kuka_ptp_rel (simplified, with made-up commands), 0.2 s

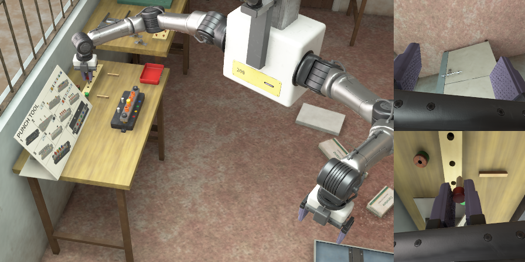R joints -33 67 34 81 71 -85 -61, 280 -733 95, 0 0 -100, -63 78 0, 16. L joints 123 53 -118 63 108 -98 6, 577 511 436, 0 0 -100, 0 100 0, 94. Torso joints 366. Base. Camera 1327 685 1428, -57 -44 -70, -62 78 2

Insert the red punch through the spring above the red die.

R: PTP_REL {A1 -2.63, A2 -1.99, A3 3.76, A4 9.59, A5 -1.39, A6 -3.74, A7 6.67}
R: GRIP(0.0)
